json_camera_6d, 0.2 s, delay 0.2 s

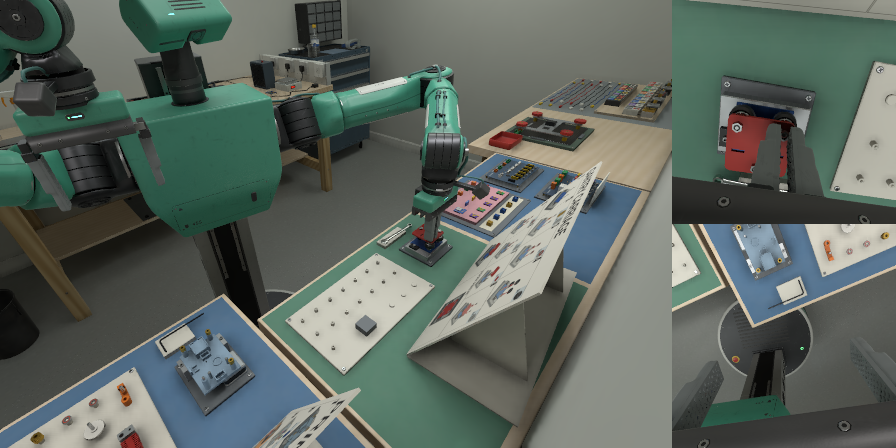R -317 -52 476, 5 82 58, -85 33 -40, 110. L 225 24 793, 6 82 57, -71 43 -55, 7. Camera 556, -5 -82 -58
{"right": {"position": [-0.317, -0.052, 0.476], "rotation": [0.520, 0.472, -0.712, -0.853, 0.335, -0.402], "gripper": 0.110}, "left": {"position": [0.225, 0.024, 0.793], "rotation": [0.698, 0.377, -0.609, -0.714, 0.432, -0.551], "gripper": 0.007}}

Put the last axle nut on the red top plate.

{"right": {"position": [-0.317, -0.052, 0.476], "rotation": [0.521, 0.471, -0.712, -0.852, 0.335, -0.402], "gripper": 0.110}, "left": {"position": [0.225, 0.026, 0.794], "rotation": [-0.171, 0.572, -0.802, -0.984, -0.059, 0.168], "gripper": 0.000}}
